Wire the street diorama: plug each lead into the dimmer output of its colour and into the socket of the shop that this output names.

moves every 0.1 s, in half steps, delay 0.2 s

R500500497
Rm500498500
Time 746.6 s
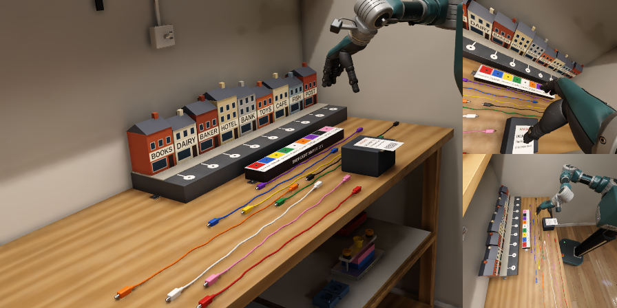C518 R568570605500600500449500586096t515488623i521606624m504606625r487607622l472604602e652530627

Ri498500500m500481499r500489501l500498501
Ri496500500m500456485r500458494l502476507
Ri495500500m502445462r502437467l506446496
Rm502459456r503449447l507439468
Ri498500500m502482469r502477457l505461455
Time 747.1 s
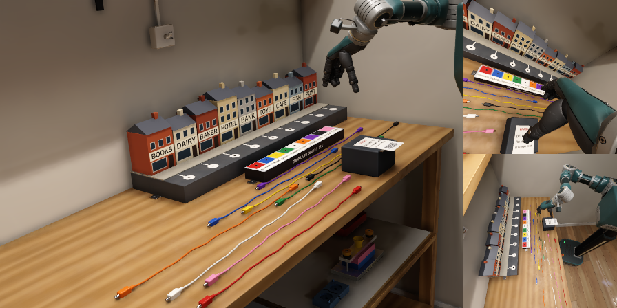C518 R568570605500600500449500586086t515488623i518605624m504572617r487577620l473589608e652530627

Rl501489465
Rm500499494r500500496l500500486
Rm500500495r500500498l500502495
Rr500500498l500501497
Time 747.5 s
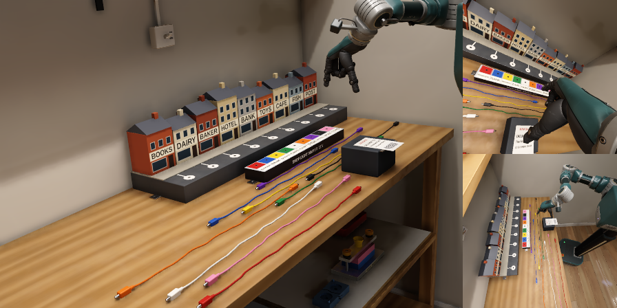C518 R568570605500600500449500586072t515488623i516605624m506543579r490540571l478538564e652530627

R497502493496502502500r500500498
R495506486489504502500r500500498l501500498e502504501
R492512480480506503500r500500498e500508500
R488516472474508506500
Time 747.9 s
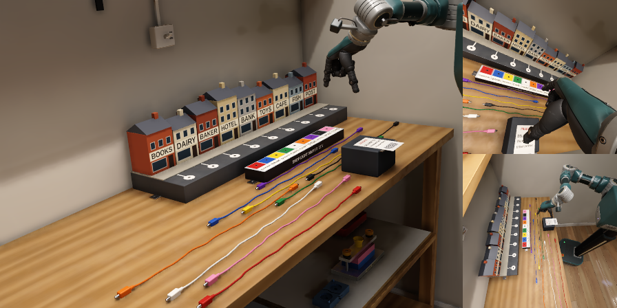C518 R568570604499600498450501586072t515488623i515605624m506544574r490540569l478539561e652530627

R485520462464512509500r500501499
R483518455454516509500r500501499e508508503
R480516449446520510500e509496504
R477508444440526511500e506506502
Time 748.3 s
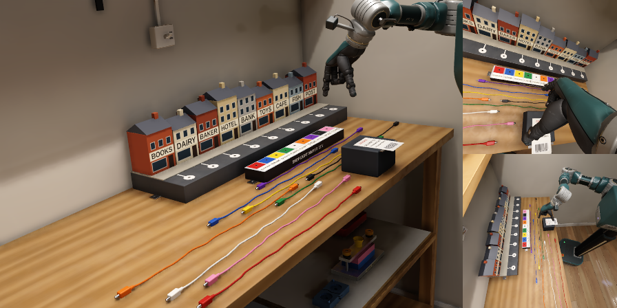C518 R565574598494597476455518588072t515488623i515605624m506543574r490540567l479539560e652534627

R473504438431532509500e504520501
R469490438423538508500e510520503
R463480441415544505500e507528500
R459468448407550502500e507530500
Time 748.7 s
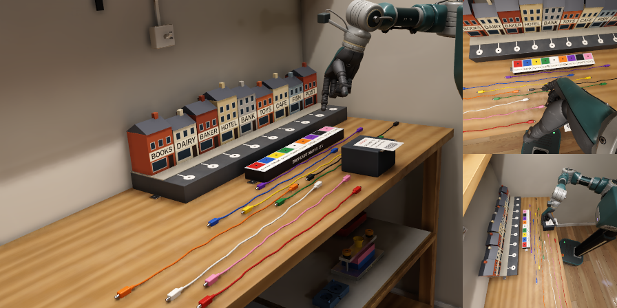C518 R559574585478576439470554578072t515488623i515606624m506543574r490540566l479539560e653535628

R453454459402556498500e512530501
R448440477396562494500e510530500
R442432498389564489500e513534499
R441428524383566484500e511536498
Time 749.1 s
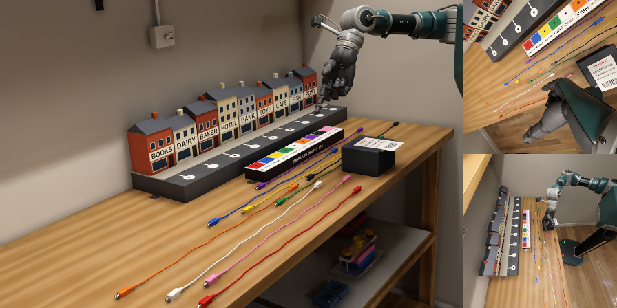C518 R549565574449525418491593535072t515488623i515606624m506543574r490540566l479539560e655540628

R440430553378568478500e514536498
R441436581373568474500e512536497
R445450606368566474500e515538496
R453472629365566471500e514540495
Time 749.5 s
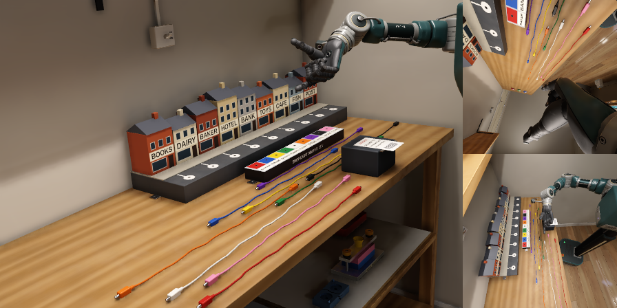C518 R536548583415475453500588453072t515488623i515606624m506543574r490540566l479539560e657546628

R464494649362564472500e514538495
R479508655362560476500e516536495
R494520649364556480500
R509530637366552484500
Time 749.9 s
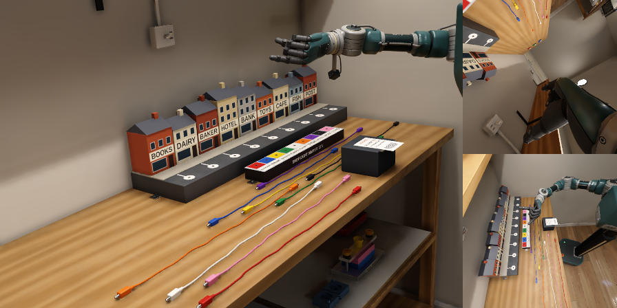C518 R527544615404482523475514404072t515488623i515606624m506543574r490540566l479539560e660553627

R519544627369548486500
R527560616372546489500
R533572601375544491500
R539580583381544493500
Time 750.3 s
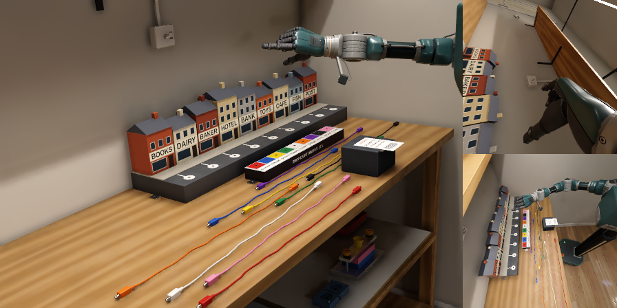C518 R530553644419531550442439445072t515488623i515606624m506543574r490540566l479539560e664558626

R541582567389542493500
R542582551396540494500
R541578535405538495500
R538574523415534495500e511514495
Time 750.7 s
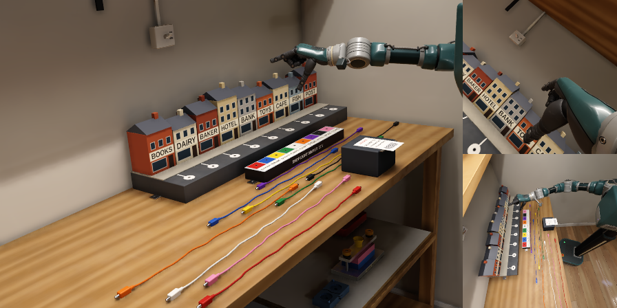C518 R539571661434570528435428525072t515488623i515606624m506543574r490540566l479539560e667562625

R535564513425530495500e508506499
R534554505432528495500e508504499
R530548500442524495500e507506497
R525540496452520495500e504506498
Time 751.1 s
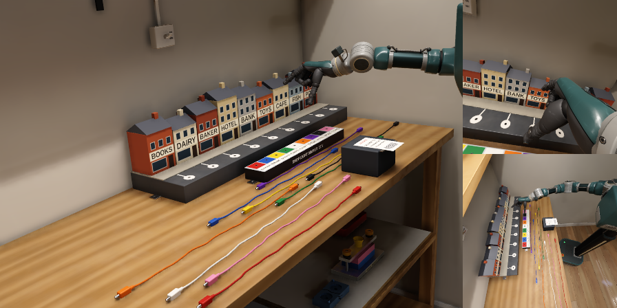C518 R547587664439579497446461575072t515488623i515606624m506543574r490540566l479539560e670565624

R519532494462516495500e503502500
R515522493472512497500
R509512494481508499500
R504506495491504499500
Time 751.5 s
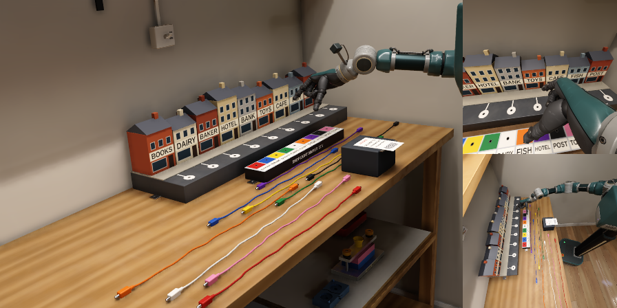C518 R552595663439577479457491590072t515488623i515606624m506543574r490540566l479539560e671567624

R501500496
hold
R500498497
hold
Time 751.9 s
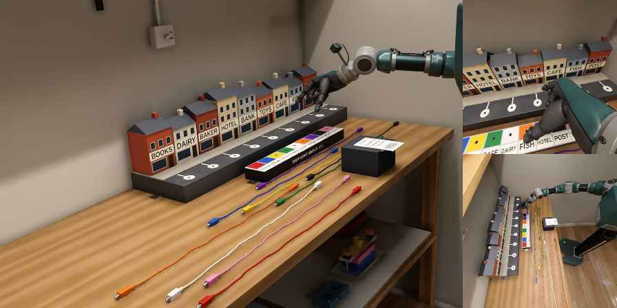C518 R553596663439575476460496591072t515488623i515606624m506543574r490540566l479539560e672567624

hold
hold
R499496494
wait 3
R499490494502500494500t500505501i500496501
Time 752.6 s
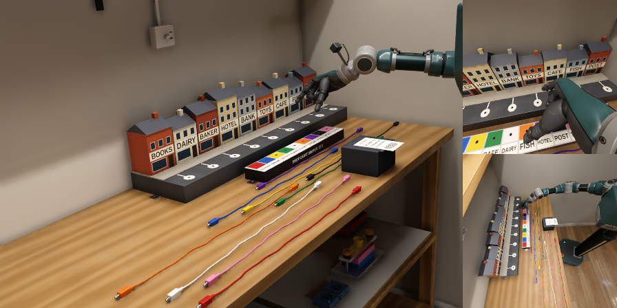C518 R553596662439576476459496591072t515488623i515606624m506543574r490540566l479539560e672567624

R500482490507500487500t500510501i500490501
R504482481511498478500t500512501i500488501
R512492474513498472500t500513500i500487500
R517506466514498471500t500512500i500487500
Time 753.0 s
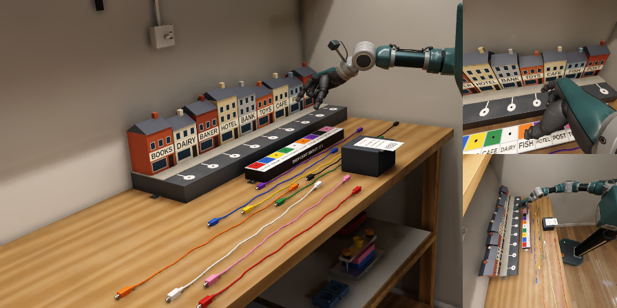C518 R553594661444580478459496591061t515495624i516598625m506543574r490540566l479539560e671565624

R521520461515498469500t500513500i500487500
R523532458515498469500t500514500i500487500
R521536458515498469500t500512500i500488500
R516532465514496471500t500510500i500488500e482490501
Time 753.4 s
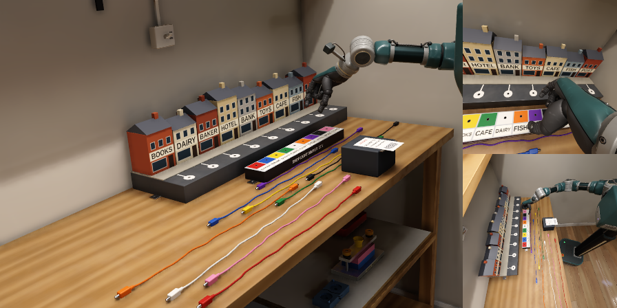C518 R558596655462592486457496590037t515511624i516581625m506543574r490540566l479539560e670562626

R510522475512496474500t500508500i500494500e479486502
R506514485510498480500t500508500i500496500e479486502
R503508490508500486500t500503500i499497500e481494499
Ri499499500
